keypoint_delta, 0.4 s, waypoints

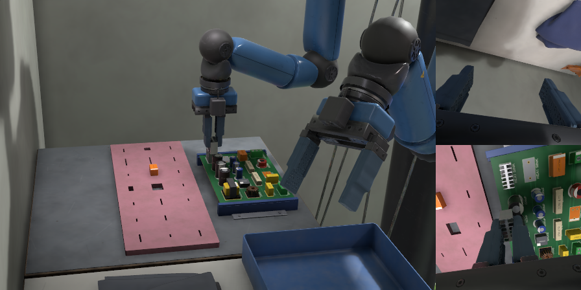R 8 594 1355, 0 100 0, 98 0 21, 16. L 144 385 729, -43 73 -53, 60 -20 -77, 94. Base. Camera 700, 1 41 91, 100 -3 0

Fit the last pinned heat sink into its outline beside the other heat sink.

R531512563507501500497500499 L500500500500500499500500499 B499500500
